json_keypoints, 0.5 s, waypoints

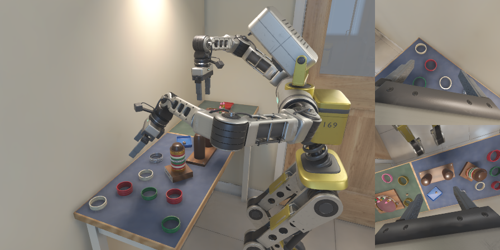R 411 -21 291, -3 1 -100, 21 98 0, 76. L 600 279 185, 64 19 -74, 29 -96 0, 110. Base. Camera 190 1043 640, 24 -88 -41, -97 -25 -3
{"right": {"points": [414.5, -22.4, 411.0, 401.0, -68.0, 290.8, 420.9, 25.9, 291.3]}, "left": {"points": [522.9, 255.6, 274.2, 618.7, 216.8, 185.0, 580.9, 341.2, 185.1]}, "base": [0.0, 0.0, 0.000]}

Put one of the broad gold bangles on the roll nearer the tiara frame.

{"right": {"points": [444.9, -94.7, 370.1, 394.6, -105.0, 251.5, 473.5, -50.4, 252.1]}, "left": {"points": [523.0, 255.6, 274.1, 618.8, 216.8, 184.9, 581.0, 341.2, 185.0]}, "base": [-0.5, 0.2, 0.000]}
